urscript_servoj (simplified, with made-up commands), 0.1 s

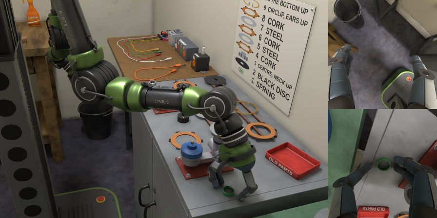R joints 41 10 89 -13 -63 -158, 449 -570 918, -2 3 -100, -49 87 4, 50, tips 0 -34 145, 12 33 146, -12 33 146. L joints 102 -9 75 37 -93 9, 145 508 739, 33 33 -88, 63 -77 -5, 126, tips 0 75 145, 12 -74 147, -12 -74 147. Torso joints 747. Base. Camera 106 -1092 1500, 26 83 -50, 96 -29 2
right: servoj([0.7177, 0.1786, 1.5517, -0.2309, -1.1074, -2.7633])
right: rq_move(154)
right: set_thumb([0.000, -0.034, 0.145])
right: set_index([0.012, 0.033, 0.146])
right: set_middle([-0.012, 0.033, 0.146])
left: servoj([1.7723, -0.1625, 1.3131, 0.6431, -1.6190, 0.1622])
left: rq_move(0)
left: set_thumb([0.000, 0.075, 0.145])
left: set_index([0.012, -0.074, 0.147])
left: set_middle([-0.012, -0.074, 0.147])
set_torso([0.747])
set_base([0.000, 0.000, 0.0000])

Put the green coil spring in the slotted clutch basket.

right: rq_move(201)
right: set_thumb([0.000, -0.021, 0.145])
right: set_index([0.012, 0.021, 0.146])
right: set_middle([-0.012, 0.021, 0.146])
